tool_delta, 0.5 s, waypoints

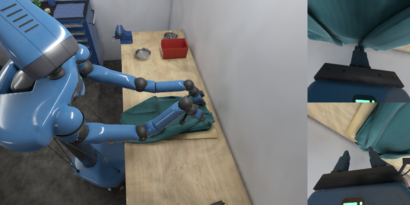R 307 919 549, 54 83 12, -69 35 63, 57. L 393 1020 734, 64 76 -9, 2 10 99, 2. Base. Camera 1991, 2 81 58, 100 -3 0

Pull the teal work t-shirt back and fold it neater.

R500500500 L503483509500500500520 B500500500
